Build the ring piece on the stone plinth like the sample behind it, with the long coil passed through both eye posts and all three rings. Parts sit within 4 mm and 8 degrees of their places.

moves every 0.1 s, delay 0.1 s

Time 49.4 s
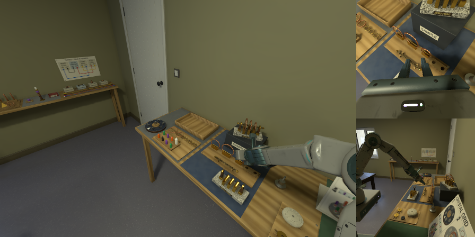C532 R583645384501573568600502497028e578543278

R516508510500481500500
R516509509500481500500
R516509508500480500500
R516510508499480500500e517521514
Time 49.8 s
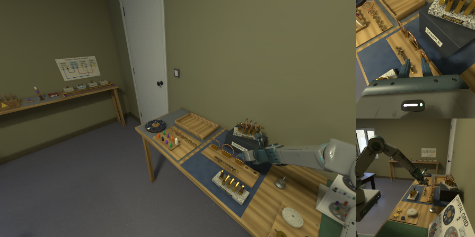C532 R590649388482573566597501525028e589550280

R515511508499481500500e515523516
R514512508500481500500e516525516
R515512507500481500500e518528515
R514511506500482500500e517528515
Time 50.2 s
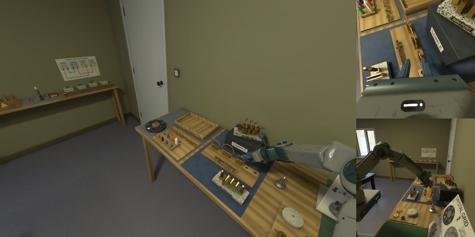C532 R596653391465574558586501551028e596559286

R512510505500484500500
R509507504500488500500
R506505503500492500500
R502502501
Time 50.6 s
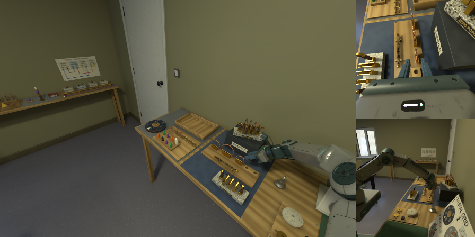C532 R601657393454574549574501567028e601569291

hold
R500500500500500500500
hold
hold
